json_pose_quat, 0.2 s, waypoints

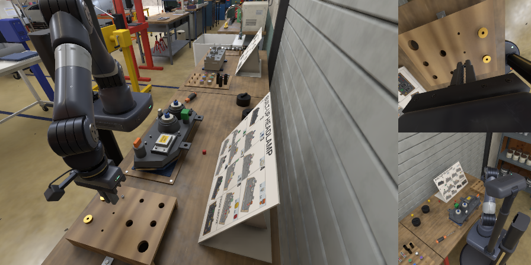R 337 -482 965, 0 0 -100, -100 3 0, 8. Base. Camera 649 -701 1417, -20 76 -63, 97 23 -3
{"arm": {"position": [0.337, -0.482, 0.965], "rotation": [0.001, -0.696, 0.718, 0.001], "gripper": 0.008}, "base": [0.000, 0.000, 0.000]}

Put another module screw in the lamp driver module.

{"arm": {"position": [0.349, -0.437, 0.983], "rotation": [0.001, -0.695, 0.719, 0.003], "gripper": 0.000}}
